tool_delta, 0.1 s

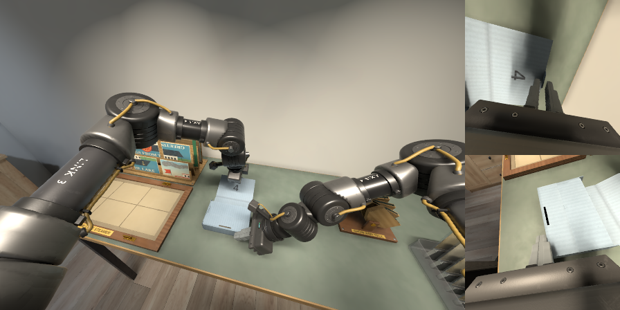R 20 518 238, -68 71 16, 22 -1 98, 0. L 25 486 483, 10 89 45, 20 -46 87, 13. Base. Camera 548, 0 61 79, 100 0 0

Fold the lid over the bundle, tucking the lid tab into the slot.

R496500504501500501501 L500500501501500500506 B500500500
